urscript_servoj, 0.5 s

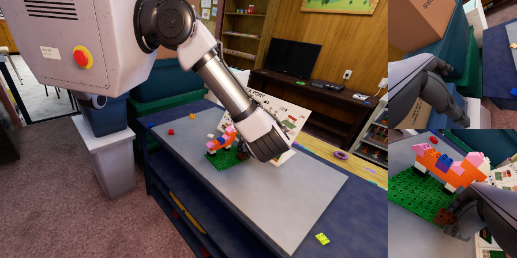R joints -14 47 90 81 -54 -61, 355 -453 44, -2 4 -100, 69 72 2, 25, tips 15 24 124, 22 64 126, 5 65 125, -12 43 56, -28 40 51. L joints 20 2 131 2 -114 1, 470 275 352, 0 0 -100, -100 0 0, 96, tips 15 12 123, 26 -105 124, 5 -106 125, -16 -106 122, -40 -102 103. Torso joints 700. Base. Camera -426 -396 642, 82 22 -53, 29 -96 5
servoj([-0.2505, 0.8160, 1.5751, 1.4218, -0.9442, -1.0592]) # right
rq_move(188) # right
set_thumb([0.015, 0.024, 0.124]) # right
set_index([0.022, 0.064, 0.126]) # right
set_middle([0.005, 0.065, 0.125]) # right
set_ring([-0.012, 0.043, 0.056]) # right
set_little([-0.028, 0.040, 0.051]) # right
servoj([0.3565, 0.0262, 2.2800, 0.0276, -1.9904, 0.0188]) # left
rq_move(0) # left
set_thumb([0.015, 0.012, 0.123]) # left
set_index([0.026, -0.105, 0.124]) # left
set_middle([0.005, -0.106, 0.125]) # left
set_ring([-0.016, -0.106, 0.122]) # left
set_little([-0.040, -0.102, 0.103]) # left
set_torso([0.700])
set_base([0.000, 0.000, 0.0000])

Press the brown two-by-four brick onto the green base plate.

servoj([-0.2516, 0.7980, 1.5654, 1.4091, -0.9429, -1.0704]) # right
rq_move(226) # right
set_thumb([0.020, 0.060, 0.110]) # right
set_index([0.020, 0.044, 0.118]) # right
set_middle([0.005, 0.049, 0.119]) # right
set_little([-0.027, 0.040, 0.051]) # right
servoj([0.3565, 0.0302, 2.2818, 0.0309, -1.9925, 0.0208]) # left
set_base([0.000, 0.000, -0.0001])
